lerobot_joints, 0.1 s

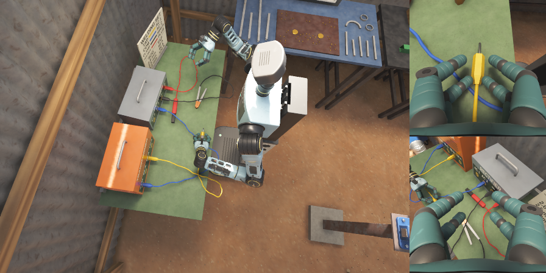R joints 10 39 25 144 86 -97 84, 387 -205 1156, 51 61 -60, 77 -64 0, 40, tips 19 -28 131, 19 28 131, -19 28 131, -19 -28 131. L joints -28 21 -1 120 69 -79 10, 290 110 828, 5 -79 -61, -100 -7 0, 30, tips 19 23 131, 19 -23 131, -19 -15 130, -19 14 130. Torso joints 738. Base. Camera 278 550 2204, 0 -31 -95, -99 -14 5
{"right_j1.pos": 10.2, "right_j2.pos": 39.3, "right_j3.pos": 24.7, "right_j4.pos": 143.6, "right_j5.pos": 86.1, "right_j6.pos": -97.0, "right_j7.pos": 84.5, "right_grip.pos": 36, "right_thumb_x.pos": 18.6, "right_thumb_y.pos": -27.9, "right_thumb_z.pos": 130.9, "right_index_x.pos": 18.6, "right_index_y.pos": 28.0, "right_index_z.pos": 131.1, "right_middle_x.pos": -18.6, "right_middle_y.pos": 27.6, "right_middle_z.pos": 131.1, "right_ring_x.pos": -18.6, "right_ring_y.pos": -28.1, "right_ring_z.pos": 131.0, "left_j1.pos": -27.6, "left_j2.pos": 20.9, "left_j3.pos": -0.7, "left_j4.pos": 120.2, "left_j5.pos": 69.2, "left_j6.pos": -78.8, "left_j7.pos": 9.6, "left_grip.pos": 27, "left_thumb_x.pos": 18.6, "left_thumb_y.pos": 22.9, "left_thumb_z.pos": 131.0, "left_index_x.pos": 18.6, "left_index_y.pos": -23.4, "left_index_z.pos": 130.8, "left_middle_x.pos": -18.6, "left_middle_y.pos": -14.8, "left_middle_z.pos": 129.9, "left_ring_x.pos": -18.6, "left_ring_y.pos": 14.1, "left_ring_z.pos": 129.9, "t1.pos": 738.4, "forward.pos": 0.0, "left.pos": 0.0, "turn_left.pos": 0.0}

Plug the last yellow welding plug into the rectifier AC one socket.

{"right_j1.pos": 10.2, "right_j2.pos": 39.3, "right_j3.pos": 24.7, "right_j4.pos": 143.6, "right_j5.pos": 86.1, "right_j6.pos": -97.0, "right_j7.pos": 84.4, "right_grip.pos": 36, "right_thumb_x.pos": 18.6, "right_thumb_y.pos": -28.0, "right_thumb_z.pos": 130.9, "right_index_x.pos": 18.6, "right_index_y.pos": 28.2, "right_index_z.pos": 131.1, "right_middle_x.pos": -18.6, "right_middle_y.pos": 27.8, "right_middle_z.pos": 131.1, "right_ring_x.pos": -18.6, "right_ring_y.pos": -28.3, "right_ring_z.pos": 131.0, "left_j1.pos": -27.6, "left_j2.pos": 20.9, "left_j3.pos": -0.8, "left_j4.pos": 120.2, "left_j5.pos": 69.2, "left_j6.pos": -78.8, "left_j7.pos": 9.6, "left_grip.pos": 27, "left_thumb_x.pos": 18.6, "left_thumb_y.pos": 23.0, "left_thumb_z.pos": 131.0, "left_index_x.pos": 18.6, "left_index_y.pos": -23.5, "left_index_z.pos": 130.8, "left_middle_x.pos": -18.6, "left_middle_y.pos": 8.5, "left_middle_z.pos": 117.7, "left_ring_x.pos": -18.6, "left_ring_y.pos": -9.3, "left_ring_z.pos": 117.7, "t1.pos": 738.4, "forward.pos": -0.1, "left.pos": 0.0, "turn_left.pos": 0.0}
